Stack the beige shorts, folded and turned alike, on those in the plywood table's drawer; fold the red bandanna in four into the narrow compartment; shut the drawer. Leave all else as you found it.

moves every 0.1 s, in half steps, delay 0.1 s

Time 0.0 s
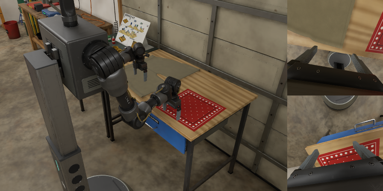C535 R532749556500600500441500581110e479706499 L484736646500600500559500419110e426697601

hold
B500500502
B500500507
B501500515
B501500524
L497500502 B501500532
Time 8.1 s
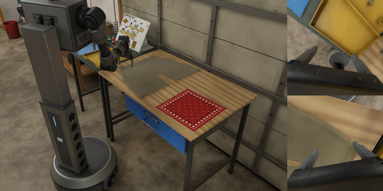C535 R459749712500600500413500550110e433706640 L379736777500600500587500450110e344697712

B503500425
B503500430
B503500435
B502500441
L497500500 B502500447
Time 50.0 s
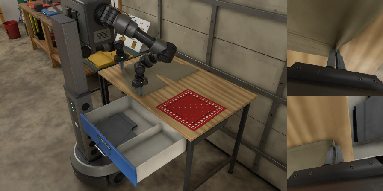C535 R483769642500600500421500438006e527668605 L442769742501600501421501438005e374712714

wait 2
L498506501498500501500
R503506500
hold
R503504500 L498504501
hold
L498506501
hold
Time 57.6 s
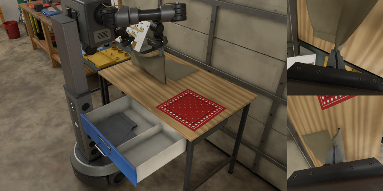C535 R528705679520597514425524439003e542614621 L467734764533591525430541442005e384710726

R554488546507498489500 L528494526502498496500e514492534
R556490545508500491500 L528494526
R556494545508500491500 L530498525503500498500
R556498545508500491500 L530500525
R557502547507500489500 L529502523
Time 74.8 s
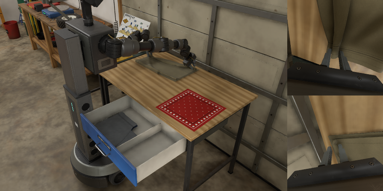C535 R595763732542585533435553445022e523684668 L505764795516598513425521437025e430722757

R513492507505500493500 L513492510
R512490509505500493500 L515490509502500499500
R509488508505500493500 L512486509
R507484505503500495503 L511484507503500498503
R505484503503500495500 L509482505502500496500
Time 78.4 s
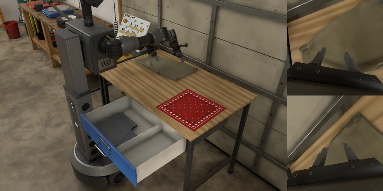C535 R569752749538587532528523407059e522668673 L519752754539586532526523406059e426734743

R461504525482470494503 L506506434486468488505
R463506524483470495500 L506506437486470488500
R465508523483468495503 L507508438487470487500
R465510520482468494500e471512528 L507508444486468488500
R466510522484470492500e471518531 L508510448486468488500
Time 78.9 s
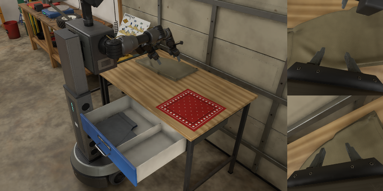C535 R561754754534589529552508415065e515668681 L521754739540586533551509415064e428733739

R469518519486474496500 L507516457485474497500
R476522514489480496500 L504524463482482504503
R483526508 L500528474485490510500
R489526506 L501524482488494507500
R496520501500500500500 L501514492
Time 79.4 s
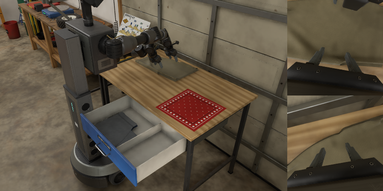C535 R555759757533590527564500423065e509673686 L522759731533590528563500423067e431732732

R498508501
hold
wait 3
R499508498 L497510500
R496518498 L496520498500500503500
R495524497 L495528497
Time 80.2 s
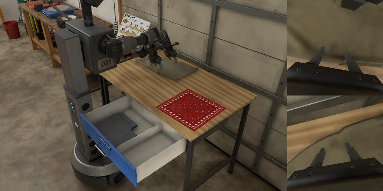C535 R555761758533590527564500423065e509675686 L522761730533590527564500423067e431733732

R495522497 L498524497
R498514497 L499516498
hold
hold
hold
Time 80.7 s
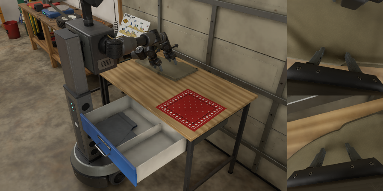C535 R554765757533590527564500423065e508677686 L521765730532591527564500423067e430734731

R500502500 L500500500
R501504502 L500504500
R501506502 L501506502
R501506502 L501508502500500500497
R501506502 L502506503500500500496
R501504502 L502506503500500500509
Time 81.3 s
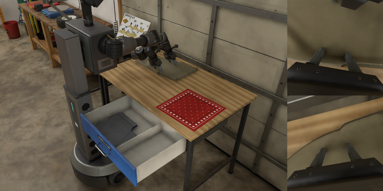C535 R554766757533591527564500423065e507679686 L521766730532591527564500423063e430734731

R502504503 L502506503
R502506503 L503506500
R502506503 L503508500
R501506502 L502508503
R503506500500500500496 L502508503500500500495
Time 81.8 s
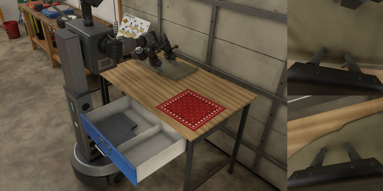C535 R555767758533590527564500423065e505681688 L522767730532591527564500423066e430734731

L501506502
L501506502
R503506500 L501508502
hold
L501508502
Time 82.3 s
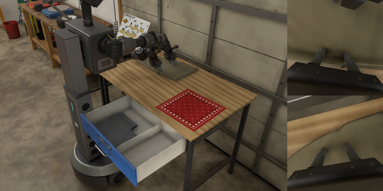C535 R555767758533590527564500423061e505682688 L522767730532591527564500423061e430734731

R503508500498500501495 L502510503500500500495
hold
L500508503
hold
R501508502500500500494 L500510503501500502494
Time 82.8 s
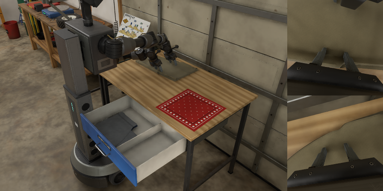C535 R555767758533591527564500423057e504682689 L522767730533591527564500423056e430734731

hold
L501510504
hold
R500508500498500501495 L500510503498500501495
hold
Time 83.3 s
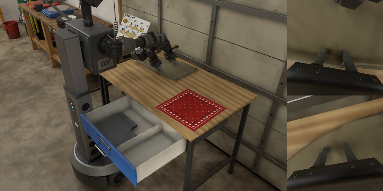C535 R555767758533591527564500423046e503683689 L522767730533590527564500423046e430734731

hold
hold
R502508499500500500494 L501510502500500503495
hold
hold
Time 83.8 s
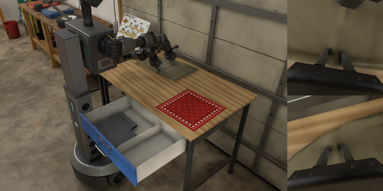C535 R555767758533590527564500423041e504682688 L522767730533591527563500423042e430734731

R501510502
R500510500498500501495 L501510504500500500494
R500508500
L500510503
hold
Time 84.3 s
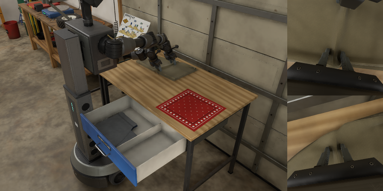C535 R555767758533591527564500423036e503683689 L522767731533590527563500423036e430734731

R502510499500500500494 L500512503500500503495
hold
L500510503
hold
R502508499498500501495 L500510503500500500494
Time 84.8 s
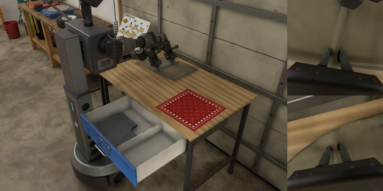C535 R555767758533590527564500423031e503683689 L522767731533591527563500423032e430734731

L500512503
R500510500
L500512503500498503500
R500510500501500502494 L501510502500498503494
hold
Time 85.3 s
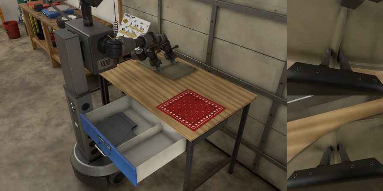C535 R555767758533590528564500423022e503683689 L522767731533590527564500423021e430734731

L501512502
R502510499498500501500
R502510499498500501494 L500510503498500501494
hold
hold
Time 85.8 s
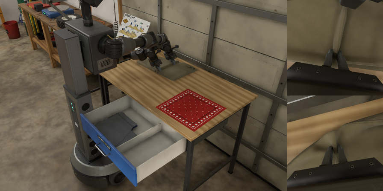C535 R555767758533590528564500423017e504682688 L522767731533591527564500423017e430734731

R500510497 L501512502
R499510498498500501491 L501512502501500502492
hold
L500512503500500503497
hold
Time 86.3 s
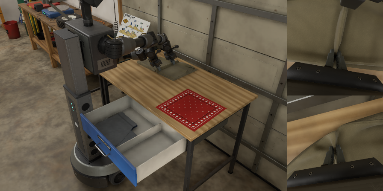C535 R555767758532591527564500423011e504682688 L522767731533590528564500423008e430734731

R502510499500500500495
hold
hold
R500510500498500501500
hold
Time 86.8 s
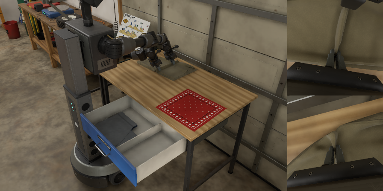C535 R555767758533590527564500423009e504682688 L522767731533591527564500423008e430734731

hold
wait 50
R502506499 L501508502
R502498499e498494501 L501500502e497492500
R501486502e498482501 L501488502e497480500
R501470502e497468502 L498472501e497466500
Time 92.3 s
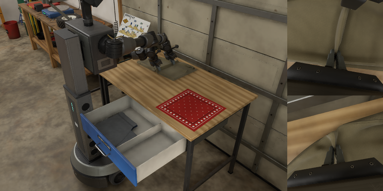C535 R555766758532591527564500423009e504680688 L523766731532591527564501423008e430732731

R500452500e502454499 L497454500e499458498
R499438498e508442497 L499440498e500450500
R499440498e508442497 L499442498e502450499
R500448500e502448499 L502448499e500452500
R502456499e500454500 L499454498e500454500
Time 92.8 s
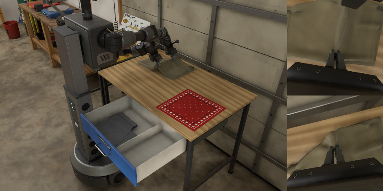C535 R555752758532591527564500423009e505668688 L523753731532591527564500423007e431721731

R500458500e498456501 L500456500e498456501
R500454500e500454500 L498454501e500456500
R500454500e500456500 L499456498e499456498
R500456500e500458500 L499456498e499456498
R500456500e500456500 L499456498e499456498
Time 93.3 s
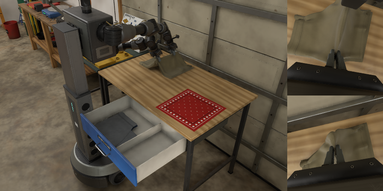C535 R555743758532591527564500423009e505657688 L523744731532591527564500423007e431710731

R500458500e500458500 L500456500e497456500
R500454500e500454500 L499454498e498456501
R500454500e500456500 L499454498e498456501
R500454500e500456500 L499454498e499456498
R500454500e500456500 L500456500e499456498
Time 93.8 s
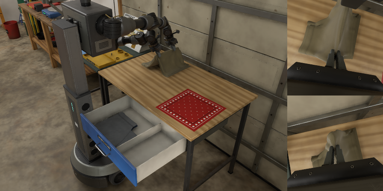C535 R555731758532591527564500423009e505647688 L523732731532591527564500423008e431700731

R500456500e500456500 L499456498e499456498
R500456500e498456501 L499456498e497456500
R500458500e498458501 L497458500e497456500
R500462500e494464502 L498462501e497456500
R500472500e492474503 L500472500e496464498
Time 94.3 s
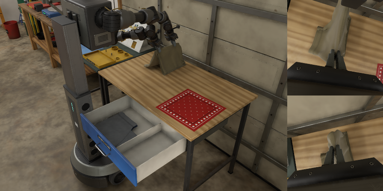C535 R555722758532591527564500423009e505637688 L522723731532591527564501423008e430689731

R498486501e494488502 Le499480498
Re498496501 L499494498
hold
hold
hold
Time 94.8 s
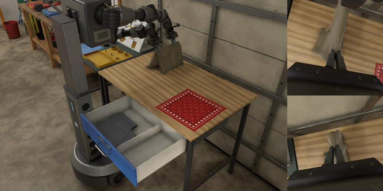C535 R555721758532591527564500423009e504635688 L523721731532591527564501423008e430687731

L499498498
hold
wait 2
R500482500 L499482498
R499464498 L496464498502502499500
R499442498502502499500 L496442498
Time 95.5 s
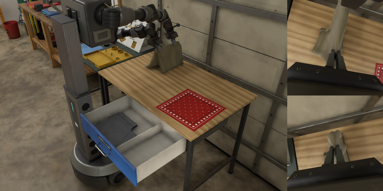C535 R555719758532591527564500423009e506632687 L523720731532591527564500423008e431686731

R498434494502502499500 L495432497502502499500
R498434497502502499500 L496432498
R498444494502502499500 L496444498502502499500
R498460497503504500500 L494462499503504500500
R499476496504506499500 L494476502503508500500
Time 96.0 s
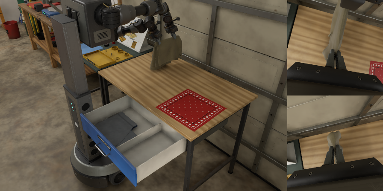C535 R555705757534590528562501422009e512620683 L522705731534590528562501422008e433684733

R499490496507512502500 L489488509507514502500
R501496494508518504500 L484494515508518504500
R499498493509522505500 L480498520511522504500
R501498492511524504500 L480498523509522505500
R501498492512524506500 L480498523511524507500
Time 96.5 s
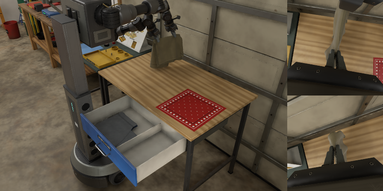C535 R555704756535589528552507415009e515619680 L519704734536589529551507414007e429686736

R500498490512524506500 L482498522511524507500
R500498490511522507500 L485500520512524506500
R501498489511522504500 L486500521512522506500
R498498491511522504500 L486498521512522506500
R497498490511524504500 L485498522511522507500
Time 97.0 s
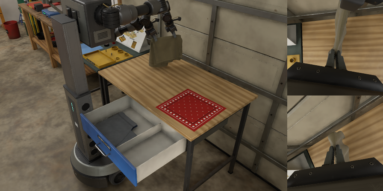C535 R555703754537588530534517408008e519620676 L515704739537588530534517407007e426689738

R497498490511524507500 L486498521511522507500
R496498488511522507500 L487498523511522507500
R496500488511522507500 L487498523512522506500
R496498488512522506500 L489498524512522506500
R494500489512522506500 L490498523512522506500
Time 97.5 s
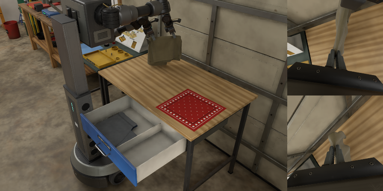C535 R554703751538587531513528405008e522621672 L512703745538587531513528405007e423690740

R493498488512522506500 L490498523511522507500
R493498488511522507500 L490498523511522507500
R492496486511522507500 L490498523511524507500
R490498487512522506500 L491498525512522506500
R490498487512522506500 L491498525512522506500
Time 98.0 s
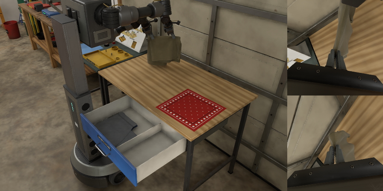C535 R553703748539586532496536407008e525622668 L510703750539587531496536407007e420692741

R490500487512522506500 L493498526513522507500
R489498489511522507500 L494498525513522507500
R487498487512522506500 L495498527513522507500
R487498487512522506500e509504485 L495498527512522506500
R484498487512522506500e509504485 L495500527512522506500
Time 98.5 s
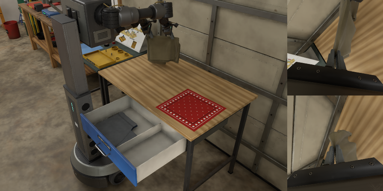C535 R550703746541585533478545413007e528624664 L509703756541585533477545413007e419692743

R483498488512522506500e505502491 L497500525512522506500
R483500488512522506500 L497500525513522507500
R483500488513522507500 L499498524513522507500
R481498489512522509500 L500496526513520507500
R480498488512522509500 L500498526513520507500
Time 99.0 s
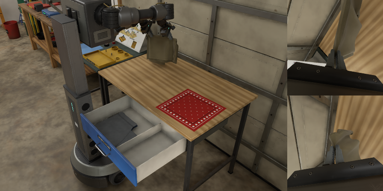C535 R546703743542584535458552425006e529626661 L509703763542584534458552425007e418692745

R479498489512522506500 L501498524513522507500
R476498489512522506500 L501498524513522507500
R475498491513520507500 L503496526513522507500
R477498490513520507500 L504498525513520507500
R478498492512520506500 L505498522512518506500
